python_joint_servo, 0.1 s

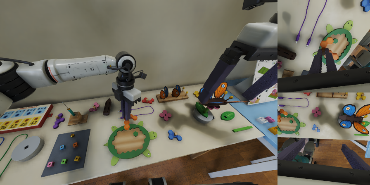R joints 144 63 -106 120 -53 105 -121, 309 -270 310, 0 0 -100, 0 -100 0, 128. L joints 92 15 -92 91 -79 96 27, 399 33 103, -19 8 -98, -75 -66 9, 13. Torso joints 288. Base. Camera 152 -7 500, 71 -6 -70, -8 -100 0
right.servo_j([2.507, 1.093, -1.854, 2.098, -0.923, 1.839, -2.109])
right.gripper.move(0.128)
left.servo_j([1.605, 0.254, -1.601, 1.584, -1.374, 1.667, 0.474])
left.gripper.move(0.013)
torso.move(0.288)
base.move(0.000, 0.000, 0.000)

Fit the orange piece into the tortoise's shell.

left.servo_j([1.610, 0.225, -1.596, 1.646, -1.431, 1.661, 0.250])
left.gripper.move(0.000)
